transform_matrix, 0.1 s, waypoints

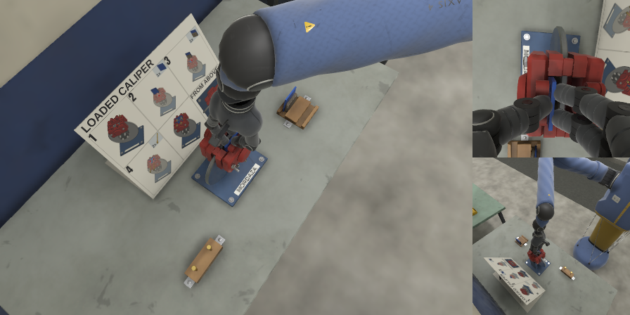R 877 -187 237, 11 0 -99, 98 14 11, 0, tips 0 -10 176, 15 11 178, -15 11 177. Base. Camera 636 44 926, 27 -27 -92, -73 -68 -1
matrix: -0.138 0.985 0.107 0.877 0.990 0.139 -0.001 -0.187 -0.016 0.106 -0.994 0.237; gripper: 0.000; thumb: 0.000 -0.010 0.176; index: 0.015 0.011 0.178; middle: -0.015 0.011 0.177
base: 0.000 0.000 0.000

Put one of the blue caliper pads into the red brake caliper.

matrix: -0.138 0.985 0.108 0.877 0.990 0.139 -0.001 -0.186 -0.016 0.107 -0.994 0.236; thumb: 0.000 -0.011 0.176; index: 0.015 0.012 0.178; middle: -0.015 0.012 0.177
